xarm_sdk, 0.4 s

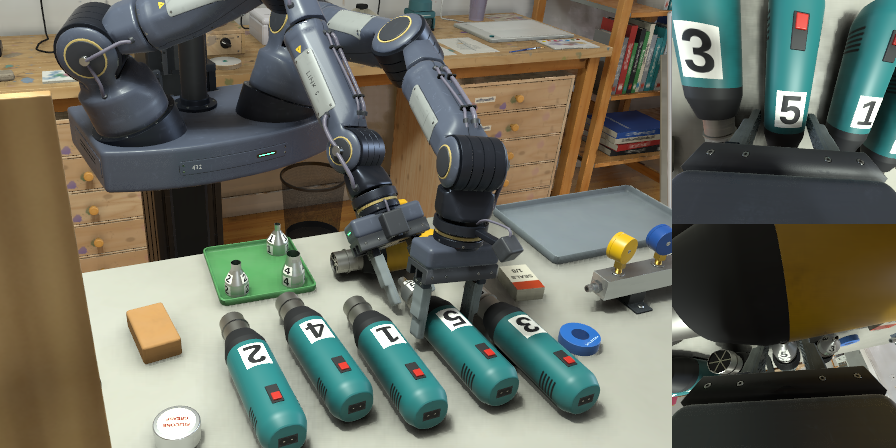R 626 69 28, 70 1 -71, 13 98 14, 45. L 709 58 27, 10 -16 -98, -13 -98 14, 66. Camera 1245 -460 574, -74 47 -48, 52 85 4
right.set_servo_cartesian([625.9, 68.9, 28.0, 168.7, 43.6, 164.6])
right.set_gripper_position(344)
left.set_servo_cartesian([709.3, 58.3, 27.0, 171.8, -7.0, -6.6])
left.set_gripper_position(508)

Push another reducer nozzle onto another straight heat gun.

right.set_servo_cartesian([603.7, 60.8, 73.9, 172.9, 43.2, 171.0])
right.set_gripper_position(499)
left.set_servo_cartesian([709.3, 58.0, 27.0, 171.8, -7.0, -6.7])
